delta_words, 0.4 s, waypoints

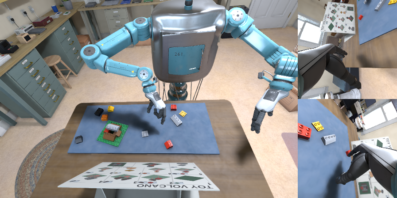R -18 603 431, -24 95 -22, 68 0 -73, 58, tips 15 -3 124, 15 96 125, 7 43 74. L 420 529 327, 20 94 -28, 81 0 58, 96, tips 15 12 123, 21 -106 124, 4 -106 125. Base. Camera 685, -6 73 68, 100 9 0

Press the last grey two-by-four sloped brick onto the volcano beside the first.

R right 108 down 20 away 13 tipnear 1 cw 14 tipleft 1 open 1t501499500i500500500m500500500 L right 0 tipaway 0 B500500500
